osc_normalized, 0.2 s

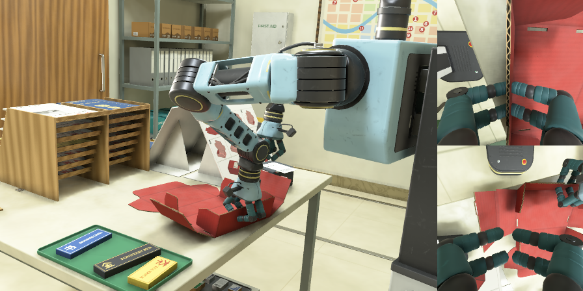R 468 -151 148, 0 18 -98, 3 98 18, 10, tips 19 -16 107, 19 11 103, -19 10 103, -19 -10 104. L 392 34 23, 11 0 -99, 99 -2 11, 0, tips 19 7 107, 19 -6 107, -19 -6 107, -19 6 107. Base. Camera -336 911 516, 67 -70 -23, -72 -70 5

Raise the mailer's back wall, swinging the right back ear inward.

[-0.002, 0.000, 0.001, 0.000, 0.000, 0.000, 0.54, 0.000, -0.069, 0.027, 0.000, 0.108, 0.045, 0.000, 0.108, 0.045, 0.000, -0.107, 0.047, 0.000, 0.000, 0.000, 0.000, 0.000, 0.000, 1.00, 0.000, 0.000, 0.000, 0.000, 0.000, 0.000, 0.000, 0.000, 0.000, 0.000, 0.000, 0.000, 0.000, 0.000, 0.000]
